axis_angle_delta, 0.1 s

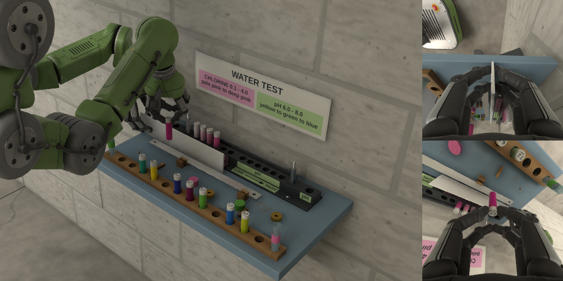R 534 -53 140, 30 19 -93, -52 85 1, 10, tips 19 -12 147, 18 14 147, -18 6 143, -18 -6 143. L 577 87 25, 0 -37 -93, 100 0 0, 0, tips 18 6 146, 18 -7 146, -18 -7 146, -18 6 146. Base. Camera -230 -861 770, 63 56 -54, 66 -75 1

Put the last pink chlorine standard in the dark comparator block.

right position: 3.7 -3.9 1.8; rotation: -0.08 -0.02 1.00 6.0; gripper: 0.0; thumb: 0.0 1.3 -0.5; index: 0.0 -1.9 -0.8; middle: 0.0 -0.8 -0.4; ring: 0.0 0.8 -0.4
left position: 0.0 0.0 0.0; rotation: -1.00 -0.01 -0.04 0.1; thumb: 0.0 -1.6 -0.8; index: 0.0 2.7 -1.7; middle: 0.0 2.7 -1.7; ring: 0.0 -2.8 -1.8
base: 0.0 0.0 0.0
